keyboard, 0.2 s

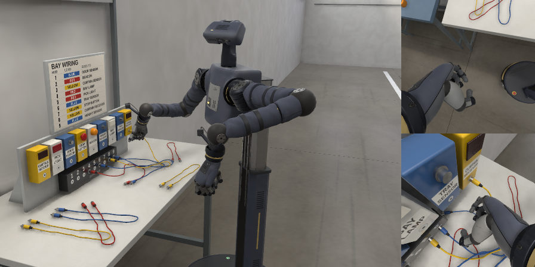R -368 680 2075, -44 86 -24, 4 29 96, 31, tips 16 13 112, 17 75 108, 6 44 74, -10 40 66, -21 39 60. L 54 593 1281, 39 84 37, 75 -53 40, 11, tips 17 -29 107, 18 -65 107, 7 -44 74, -10 -41 66, -21 -39 59. Base. Camera 803, 1 29 96, 100 -2 0

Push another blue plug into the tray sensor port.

R> a3 f24 w1 i7 q7 j1 x13 thumb 1 8 -2 index 0 -4 0 L> x1
